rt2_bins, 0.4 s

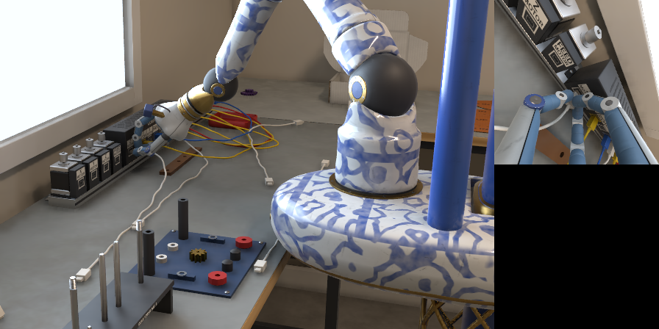R 614 -244 59, 77 -1 -63, 30 -87 39, 4, tips 0 -14 145, 1 0 139, -12 9 146. Base. Camera -47 1205 527, 26 -92 -31, -96 -28 2

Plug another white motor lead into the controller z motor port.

0 127 128 127 134 99 127 255 129 129 127 127 128 127 129 127 127 128 128 128
